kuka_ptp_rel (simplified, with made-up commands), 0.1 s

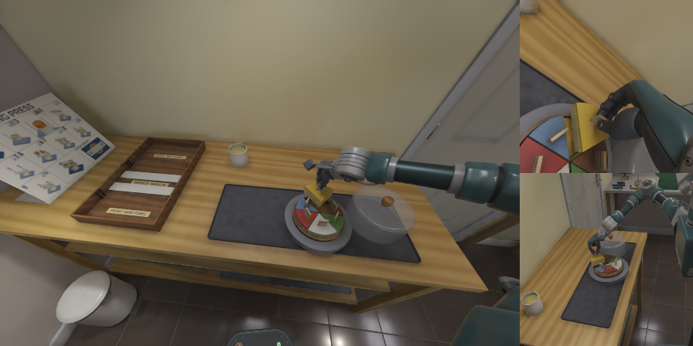R joints 107 65 -124 114 -128 55 -106, 542 -267 1109, -1 -1 -100, 99 -16 -1, 1, tips 15 39 125, 24 55 125, 6 54 126, -10 43 56, -22 41 51. Torso joints 876. Base. Camera 135 -11 1599, 70 -4 -71, -7 -100 0

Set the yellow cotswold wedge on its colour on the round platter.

PTP_REL {A1 -0.15, A2 0.17, A3 -0.18, A4 -0.10, A5 0.56, A6 -0.66, A7 -1.34}
GRIP(0.0)
